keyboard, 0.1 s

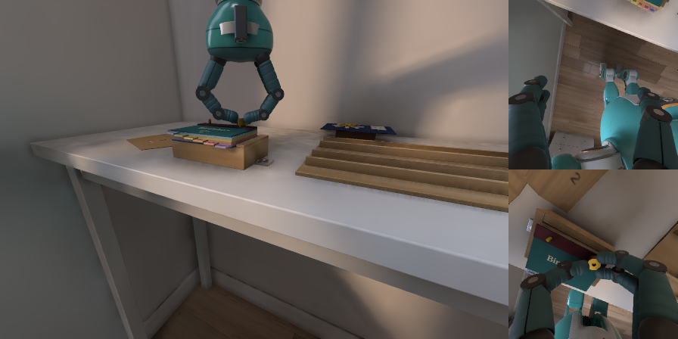R -19 39 305, 0 100 -1, 99 0 10, 8, tips 0 -14 129, 12 12 131, -12 10 130. L -210 -112 125, 0 100 0, 98 0 -22, 126, tips 0 75 145, 12 -74 147, -12 -74 147. Base. Camera 92, 0 35 94, 100 0 0

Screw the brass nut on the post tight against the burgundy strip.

R> d1 e8 x8
